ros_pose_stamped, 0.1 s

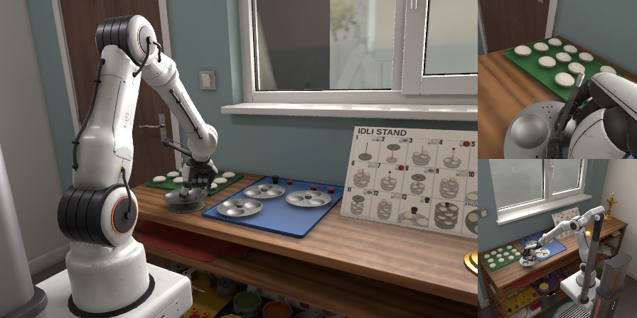R 583 259 861, -16 35 -92, 91 42 0, 6, tips 26 46 154, 27 83 157, 9 64 89, -14 61 79, -31 60 72. Base. Camera -337 -601 1312, 80 54 -25, 54 -84 -6
pose: {position: {x: 0.5826, y: 0.2593, z: 0.8612}, orientation: {x: -0.531, y: -0.825, z: -0.104, w: 0.165}}
gripper: {position: 0.0058}
thumb: {thumb_x: 0.0256, thumb_y: 0.0463, thumb_z: 0.1543}
index: {index_x: 0.0266, index_y: 0.0825, index_z: 0.1566}
middle: {middle_x: 0.0093, middle_y: 0.0643, middle_z: 0.0886}
ring: {ring_x: -0.0142, ring_y: 0.0611, ring_z: 0.0792}
little: {little_x: -0.0315, little_y: 0.0598, little_z: 0.0719}
base: {forward: 0.0000, left: 0.0000, turn_left: 0.000}

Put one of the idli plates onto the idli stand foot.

pose: {position: {x: 0.5830, y: 0.2592, z: 0.8615}, orientation: {x: -0.531, y: -0.825, z: -0.104, w: 0.165}}
gripper: {position: 0.0000}
thumb: {thumb_x: 0.0266, thumb_y: 0.0533, thumb_z: 0.1513}
index: {index_x: 0.0266, index_y: 0.0755, index_z: 0.1526}
middle: {middle_x: 0.0093, middle_y: 0.0644, middle_z: 0.0886}
ring: {ring_x: -0.0144, ring_y: 0.0615, ring_z: 0.0790}
little: {little_x: -0.0310, little_y: 0.0598, little_z: 0.0719}
